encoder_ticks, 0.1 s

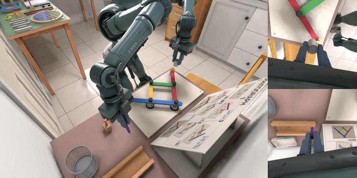R joints 124 18 99 95 75 72 83, 298 -636 161, 28 -6 -96, 22 98 0, 8. L joints 105 -18 -97 66 -72 85 144, 393 -177 137, 0 0 -100, -89 46 0, 26. Torso joints 406. Base. Camera 429 -863 634, -26 61 -75, 92 39 0
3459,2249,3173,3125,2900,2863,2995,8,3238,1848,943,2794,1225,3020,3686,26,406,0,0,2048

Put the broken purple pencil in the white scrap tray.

3420,2326,3207,3003,2977,2792,3169,5,3239,1848,944,2793,1226,3021,3685,0,405,0,0,2048
